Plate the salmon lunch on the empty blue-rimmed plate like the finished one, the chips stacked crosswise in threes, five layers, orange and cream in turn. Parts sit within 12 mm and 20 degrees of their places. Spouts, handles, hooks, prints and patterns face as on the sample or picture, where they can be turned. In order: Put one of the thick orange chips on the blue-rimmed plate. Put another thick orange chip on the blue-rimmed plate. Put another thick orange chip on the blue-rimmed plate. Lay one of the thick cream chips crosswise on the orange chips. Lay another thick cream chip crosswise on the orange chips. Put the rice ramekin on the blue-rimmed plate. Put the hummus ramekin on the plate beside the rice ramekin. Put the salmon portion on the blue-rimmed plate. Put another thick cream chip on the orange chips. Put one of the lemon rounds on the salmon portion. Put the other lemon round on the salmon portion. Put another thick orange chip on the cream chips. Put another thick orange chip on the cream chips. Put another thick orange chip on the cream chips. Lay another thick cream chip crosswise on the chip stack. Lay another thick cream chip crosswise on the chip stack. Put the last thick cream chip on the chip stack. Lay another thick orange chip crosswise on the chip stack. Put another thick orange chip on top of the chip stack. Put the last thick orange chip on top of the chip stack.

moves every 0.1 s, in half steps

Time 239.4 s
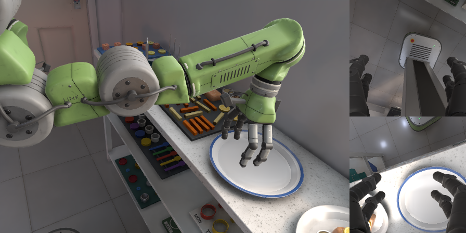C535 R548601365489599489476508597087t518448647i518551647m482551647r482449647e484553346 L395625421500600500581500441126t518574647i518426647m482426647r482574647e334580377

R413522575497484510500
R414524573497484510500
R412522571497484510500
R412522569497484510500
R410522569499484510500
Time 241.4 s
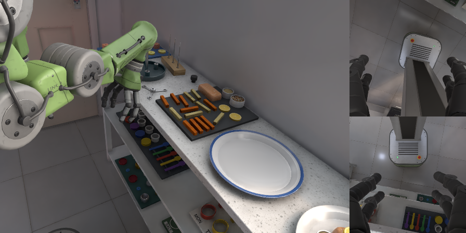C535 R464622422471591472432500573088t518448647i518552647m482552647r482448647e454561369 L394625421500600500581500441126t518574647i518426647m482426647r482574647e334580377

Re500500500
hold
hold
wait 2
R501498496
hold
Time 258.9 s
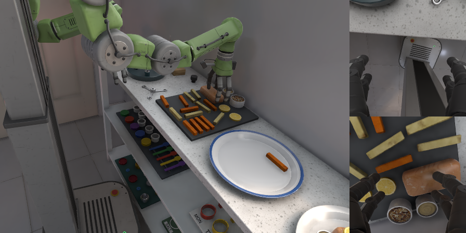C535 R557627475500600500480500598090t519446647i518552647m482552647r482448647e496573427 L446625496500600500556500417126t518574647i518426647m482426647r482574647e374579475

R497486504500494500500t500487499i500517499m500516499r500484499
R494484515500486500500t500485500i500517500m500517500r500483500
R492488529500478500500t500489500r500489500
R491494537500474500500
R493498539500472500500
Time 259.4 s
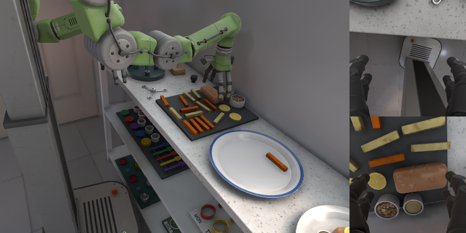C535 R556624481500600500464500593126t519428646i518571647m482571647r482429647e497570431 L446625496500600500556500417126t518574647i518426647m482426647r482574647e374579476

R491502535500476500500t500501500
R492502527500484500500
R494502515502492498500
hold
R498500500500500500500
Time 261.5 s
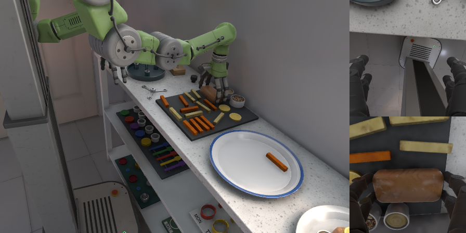C535 R555634487500600500454500589112t519437646i518565646m482565646r482437646e498572434 L446625496500600500556500417126t518574647i518426647m482426647r482574647e374579475

R498500498500500500500t500499502i500495502m500495502r500505502
Rt500504502i500487503m500487503r500510502
Rt500508502i500481503m500481503r500516503
R498500498i500484503m500484503
Rm500486502r500518502
Rr500517502
Ri500487502
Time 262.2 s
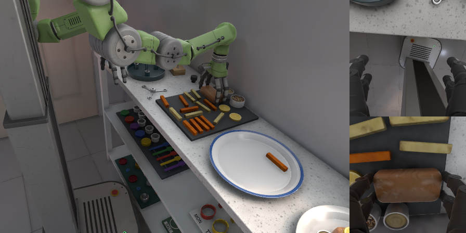C535 R554634487500600500454500589108t519438648i518562648m482562648r482438647e498572434 L446625496500600500556500417126t518574647i518426647m482426647r482574647e374579475

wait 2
R499490496
R501478494500502500500
R505468478500512500500
R510468455500524500500
R515474433500534498500
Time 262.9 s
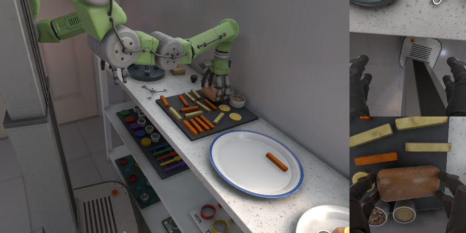C535 R556630482499600500462500592101t519441648i518558649m482557648r482443648e497572432 L446625496500600500556500417126t518574647i518426647m482426647r482574647e374579475

R516480425500538500500t500504501m500492501
R516490423498540500500t500507499i500488499m500489499r500510499
R518492424498540500500t500508499i500489499m500489499r500508499
R514496443498530500500t500498497i500508497m500507497r500492498
Rt500497498i500508498m500508498r500490498
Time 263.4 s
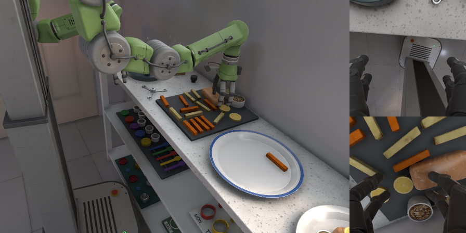C535 R560626464500600500494500600078t519450648i518544648m482544648r482458648e496575422 L446625496500600500556500417126t518574647i518426647m482426647r482574647e374579475

Ri500509499m500509499r500490499
R498498500500500500500i500503499
hold
hold
R490494499497494504500t500503500i500499500r500501500
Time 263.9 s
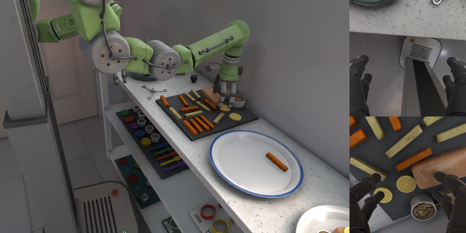C535 R560626464500600500495500600089t519447646i518553647m482552647r482448647e496575422 L446625496500600500556500417126t518574647i518426647m482426647r482574647e374579475

R482490500495488509500t500507500i500493500m500494500r500506500
R478486501492482515500t500502500i500498500m500499500r500501500
R477486503491478519500t500502500i500497500m500498500r500502500
R475488503491474521500t500498500i500501500r500499500
R475490503493474521500
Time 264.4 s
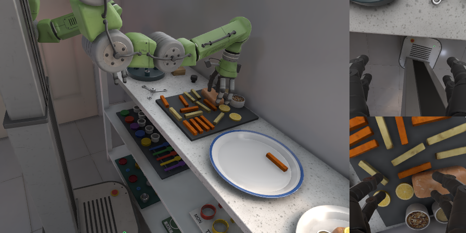C535 R555624464488599493479505598081t518451646i518549647m482550647r482451647e499568426 L446625496500600500556500417126t518574647i518426647m482426647r482574647e374579476

R474492501493474523500
R476496501495474524500
R476504501495474524500
R478512501495476524500
R484518500497480520500
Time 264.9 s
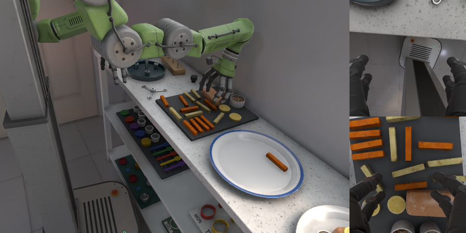C535 R549624464470594483456503590083t518450646i518549647m482550647r482451647e504560431 L446625496500600500556500417126t518574647i518426647m482426647r482574647e374579476

R492520501498486516500
R496512499499492508500
hold
hold
hold
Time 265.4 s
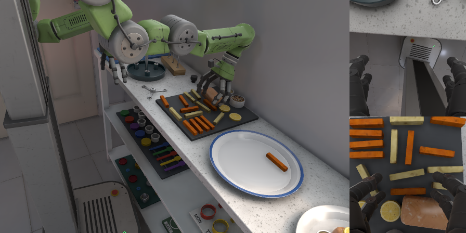C535 R547627465465591479450500587083t518450646i518549647m482550647r482451647e507559433 L446625496500600500556500417126t518574647i518426647m482426647r482574647e374579475

R498514498
R498528498
R498532498
R500522498
R498512498
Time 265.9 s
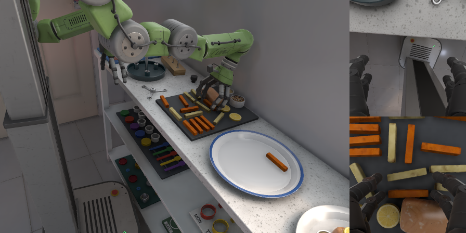C535 R547632465465591479450500587083t518450646i518549647m482550647r482451647e508562433 L446625496500600500556500417126t518574647i518426647m482426647r482574647e374579475

hold
hold
hold
R498500500t500503500i500497500m500498500r500502500
R500502500502498500500t500509500i500492500m500493500r500508500
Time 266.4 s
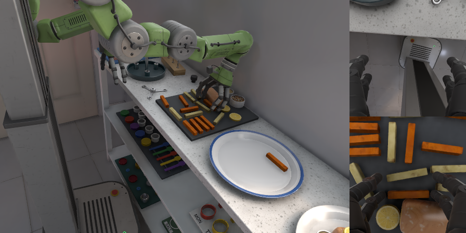C535 R547633464465591480450500587082t518451646i518549647m482549647r482451647e507563433 L446625496500600500556500417126t518574647i518426647m482426647r482574647e374579475

R500502500t500511500i500489500m500489500r500511500
Rt500500501i500498500m500498500r500502500
Rt500499500i500497500m500495500r500505500
Ri500498500
Rt500505499i500493499m500491499r500509499
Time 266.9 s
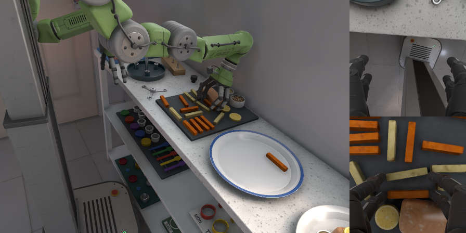C535 R547633465465592480449499586067t518457647i518540647m482546647r482455647e507563433 L446625496500600500556500417126t518574647i518426647m482426647r482574647e374579475

R498498498
R498486498i500496500
R499476492i500499500
R500470470500500498500
R503474444500500498500
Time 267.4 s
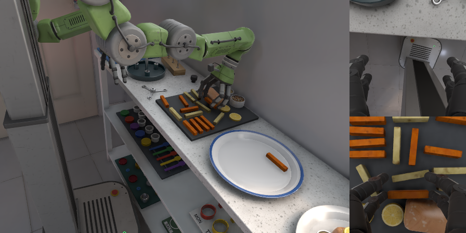C535 R548629461466592480449500586058t518461646i518536646m482545647r482456646e506561431 L446625496500600500556500417126t518574647i518426647m482426647r482574647e374579475

R509480418503500496500
R513486401503500494500
R516492393503500494500
R522494392503500494500
R530498395503500494500e494498451
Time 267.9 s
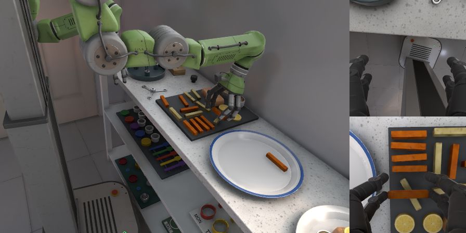C535 R553626436470594484449499586058t518461646i518536646m482545647r482456646e501562417 L446625496500600500556500417126t518574647i518426647m482426647r482574647e374579475

R536500396501500494500e500498456
R540502398501500494500e507500459
R543504401503500494500e513504461
R549504404503500492500e521500462
R553506406503500492500
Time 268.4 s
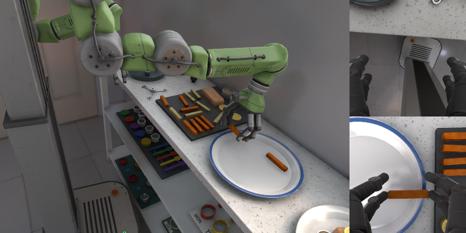C535 R564628411475596487450499586058t518461646i518536646m482545647r482456646e503562406 L446625496500600500556500417126t518574647i518426647m482426647r482574647e374579475

R556508409503500492500
R562508411503502492500
R563508420501502492500
R560510429501500492500
R552512442
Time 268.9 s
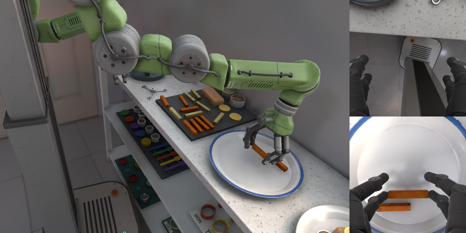C535 R580630390480597489450499587058t518461646i518536646m482545647r482456646e515561397 L446625496500600500556500417126t518574647i518426647m482426647r482574647e374579475

R542512455501500494500
R525516475
R511518491
R500512498500500498500
hold
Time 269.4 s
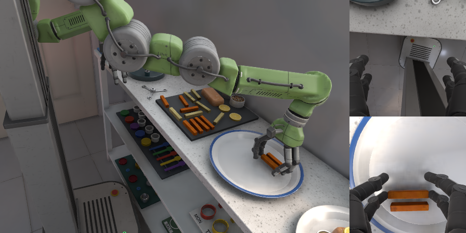C535 R585634385482598490451499587058t518461646i518536646m482545647r482456646e520561394 L446625496500600500556500417126t518574647i518426647m482426647r482574647e374579475

hold
hold
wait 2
R497498504
hold
hold
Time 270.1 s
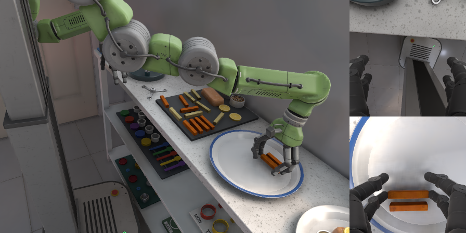C535 R585634385482598490450500587058t518461646i518536646m482545647r482456646e520561394 L446625496500600500556500417126t518574647i518426647m482426647r482574647e374579475

hold
R498504502t500499500i500501500m500494500r500506500
R498510502t500495500i500507500m500498500r500501500
R498508500t500491501i500512501m500504500r500496500
Rt500490501i500513501m500505500r500494500
Ri500509500m500505500r500494500
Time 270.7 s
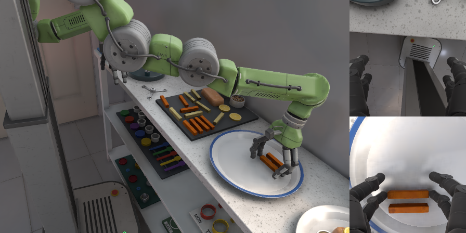C535 R585636385482598490450500587077t518453647i518546647m482548647r482453647e520562394 L446625496500600500556500417126t518574647i518426647m482426647r482574647e374579475

Rt500497500m500503500r500497500
Rm500501500
R498496502
R498490502
R498480502
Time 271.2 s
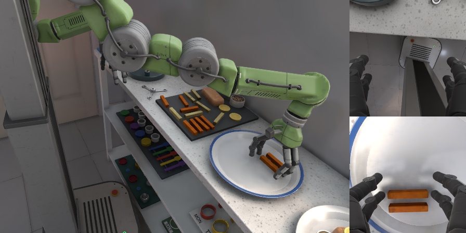C535 R585635385482598490450500587084t519450647i518550646m482550647r482450647e520562394 L446625496500600500556500417126t518574647i518426647m482426647r482574647e374579475

R498472500
R498470500
R498480500
hold
hold
hold
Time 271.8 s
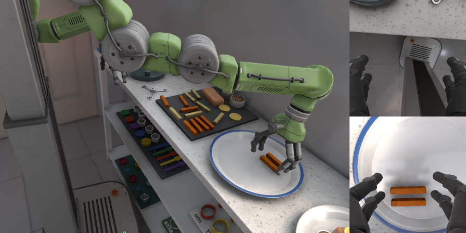C535 R585630385482598490450500587084t518450647i518550646m482550647r482450647e520560394 L446625496500600500556500417126t518574647i518426647m482426647r482574647e374579475

R487494510500496500500t500506500i500494500m500495500r500506500
R475488523502490500500t500512500i500489500m500489500r500511500
R456488541504482499500i500488500m500488500r500512500
R442488557506474499500t500507500i500488500m500488500r500512500e437512522 Le500502500
R426492569508466499500t500506500i500488500m500488500r500512500
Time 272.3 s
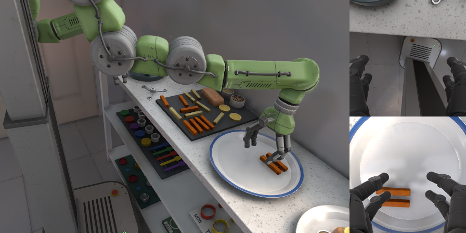C535 R578629393484598490441498580061t518462647i518538646m482538647r482462647e510562398 L446625496500600500556500417126t518574647i518426647m482426647r482574647e374579476

R424494575508464499500t500510500i500488500m500488500r500512500
R421498576508464499500t500512500i500488500m500488500r500512500
R421496576508462499500t500513500i500488500m500488500r500512500
R421498576508462499500t500503499i500497499m500497499r500503499
R421500576508462499500t500506498i500492498m500492498r500508498
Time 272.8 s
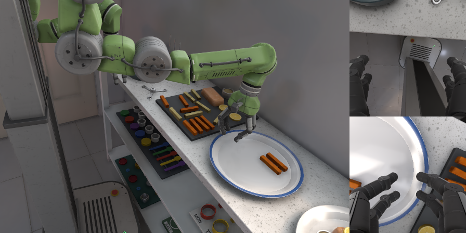C535 R558627412489599492418495557029t518476647i518522646m482522647r482478647e489567403 L446625496500600500556500417126t518574647i518426647m482426647r482574647e374580476

R421500576508462499500t500504500i500497500m500497500r500503500e434520509
R421500576508462499500t500504499i500496499m500495499r500504499e439524506
R421500576506462499500t500504499i500496499m500495499r500505499e443524503
R423500577506462499500t500500501i500500501m500500501r500500501e447526501 Le498492500
R421502576506462499500t500503500i500496500m500497500r500504500e452520498
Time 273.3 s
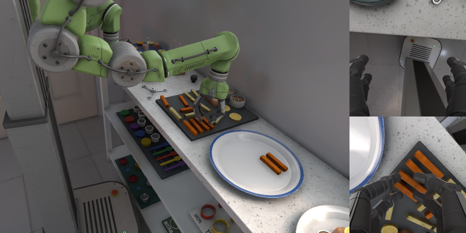C535 R539627431494600495403495526019t518481646i518517645m482516645r482484645e473572404 L446625496500600500556500417126t518574647i518426647m482426647r482574647e374580476

R421502576506462499500t500499501i500502501m500503501r500497501e456512496
R421502576506462499500
R424500575506462499500i500503501
R424502575506462497500
R424504575504462497500
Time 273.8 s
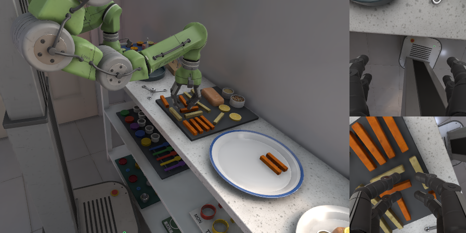C535 R519628451498600497400497492022t518481647i518519647m482519646r482481646e463575402 L446625496500600500556500417126t518574647i518426647m482426647r482574647e374579476

R426504575504464497500
R430502569504466499500
R447502553504474499500
R463500537502484500500
R483500518502494500500
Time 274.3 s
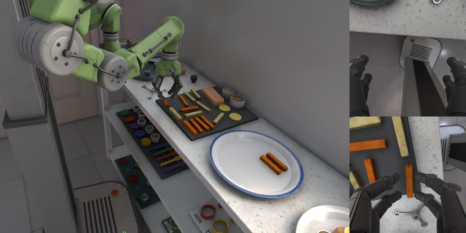C535 R504628466501600499406500467022t518481647i518519647m482519646r482481646e461576403 L446625496500600500556500417126t518574647i518426647m482426647r482574647e374579476

R495500505
hold
hold
hold
hold
R500502498
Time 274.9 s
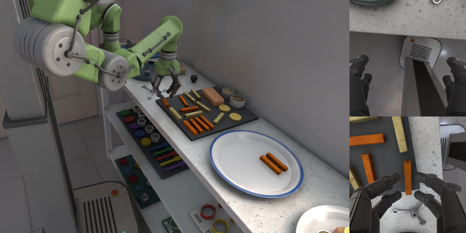C535 R503628467500600500406500466022t518481647i518519647m482519646r482481646e461576404 L446625496500600500556500417126t518574647i518426647m482426647r482574647e374579475

hold
hold
hold
R500514498
R501528496
R501530496
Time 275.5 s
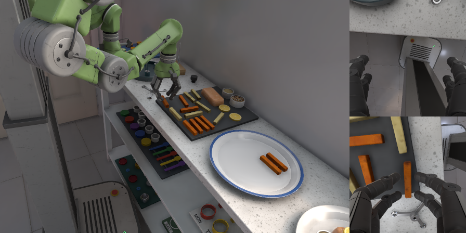C535 R503631467500600500406500466022t518481647i518519647m482519646r482481646e461578403 L446625496500600500556500417126t518574647i518426647m482426647r482574647e374579475

R500522498
R500512500
hold
hold
hold
R498502500t500505500i500495500m500496500r500504500
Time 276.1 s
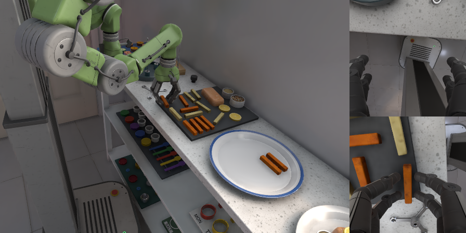C535 R503634467500600500406500466022t518481647i518519647m482519646r482481646e461579403 L446625496500600500556500417126t518574647i518426647m482426647r482574647e374579475

R498504500
Rt500505500i500495500m500496500r500504500
Rt500505500i500495500m500496500r500504500
Ri500495500m500496500r500504500
R500498500t500499500i500499500m500495500r500504500
R502486498t500503499i500495498m500497499r500503499
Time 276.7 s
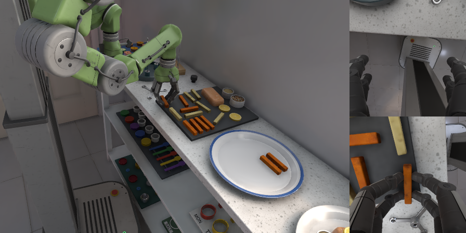C535 R503635467500600500406500466011t518486647i518514648m482514647r482486647e461579403 L446625496500600500556500417126t518574647i518426647m482426647r482574647e374579475

R506474497t500506497i500492496m500494497r500506497
R529466492502498498500
R557466483502496498500
R584472473503496496500
R599480465503496494500
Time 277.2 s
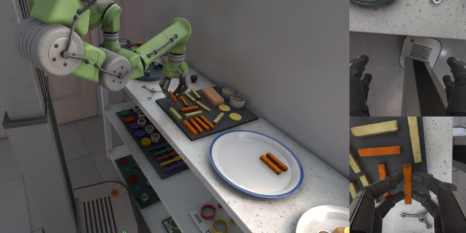C535 R514627464502600502407502464010t518487646i518513646m482513646r482487646e464576405 L446625496500600500556500417126t518574647i518426647m482426647r482574647e374579475

R604486457503496492500
R605490451503496492500
R602496445503496490500
R599498438503496490500e530494500
R594500432503494490500e531492496
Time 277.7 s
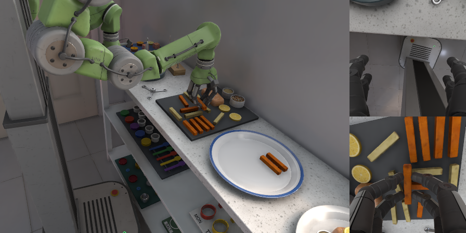C535 R540626451507600505408509461010t518487646i518513646m482513646r482487646e472575406 L446625496500600500556500417126t518574647i518426647m482426647r482574647e374579475

R591502425503494492500
R585506420503496492500
R582504416503496490500
R572506411501496490500
R567506406501496490500
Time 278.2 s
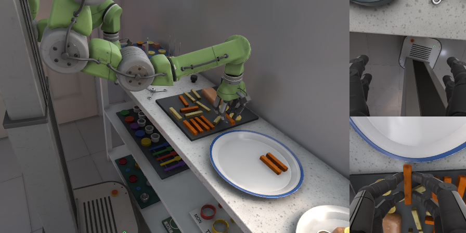C535 R562627430513599509411516457010t518487646i518513646m482513646r482487646e480574404 L446625496500600500556500417126t518574647i518426647m482426647r482574647e374579475

R560508401503496492500
R554510398503496492500
R548512393501496490500
R542512393501496490500
R534510394501496492500
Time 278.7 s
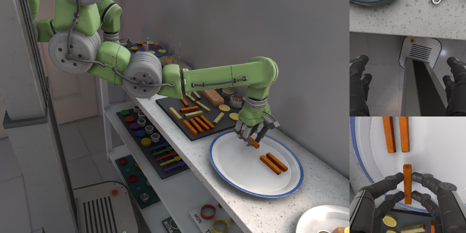C535 R576630404519597512414523455010t518487646i518513646m482513646r482487646e487575397 L446625496500600500556500417126t518574647i518426647m482426647r482574647e374579475

R528512399501496492500
R519514414501496494500
R513514429501496494500
R508516457
R503520480
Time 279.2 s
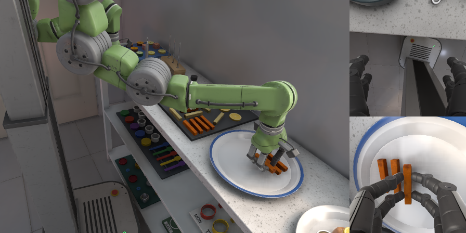C535 R582633384523596514417527452010t518487646i518513646m482513646r482487646e491575390 L446625496500600500556500417126t518574647i518426647m482426647r482574647e374579475

R499514494
hold
hold
hold
hold
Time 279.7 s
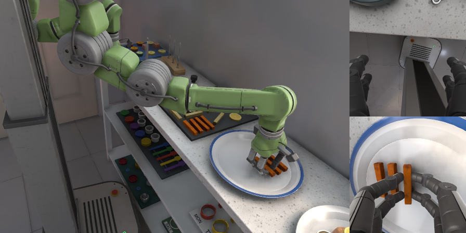C535 R582635383523596514417527452010t518487646i518513646m482513646r482487646e492576390 L446625496500600500556500417126t518574647i518426647m482426647r482574647e374579475

hold
R498496502
hold
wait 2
R498506502t500502499i500497499m500497499r500503499
R498512502500502498500t500501500i500499500m500499500r500501500e496500501
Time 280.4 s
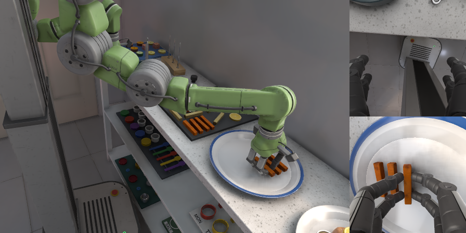C535 R582636383524596514417527452010t518487646i518513646m482513646r482487646e491576390 L446625496500600500556500417126t518574647i518426647m482426647r482574647e374579475

R498510502t500499500i500501500m500501500r500499500
Rt500498500i500502500m500502500r500498500
Rt500498500i500502500m500502500r500498500
R498498500t500497500i500503500m500503500r500497500
R498484500t500497500i500503500m500503500r500497500
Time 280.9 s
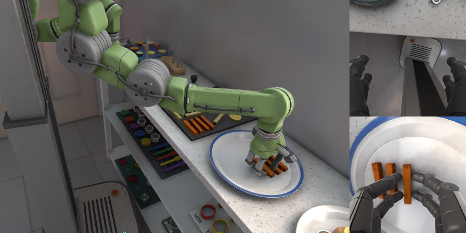C535 R582637383524596514416528453017t518483647i518516647m482516646r482483646e491576390 L446625496500600500556500417126t518574647i518426647m482426647r482574647e374579475

R497468508t500497500i500503500
R493462535500500502500m500502500r500498500
R487468569497500506500
R478476592495500507500i500501500
R470482603495500507500m500501500
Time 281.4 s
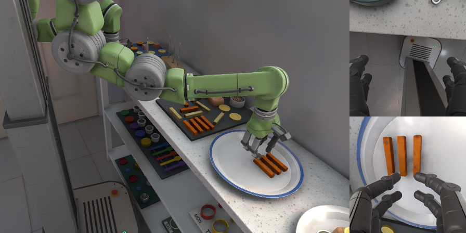C535 R578629397521597511415524452022t518481647i518519647m482519646r482481646e489574394 L446625496500600500556500417126t518574647i518426647m482426647r482574647e374579475

R462488606497500508500
R456492603497500508500
R449494598497500510500
R442496591497498510500
R434496586497498508500e467494520 Le500502500
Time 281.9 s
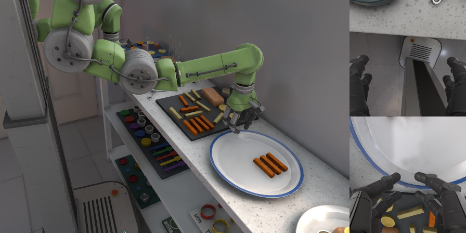C535 R568628420515599508414517452022t518481647i518519647m482519646r482481646e483575402 L446625496500600500556500417126t518574647i518426647m482426647r482574647e374579476

R425500581497500508500
R418498574497500508500
R410500567497500510500
R406500556497500510500
R401502547497500510500
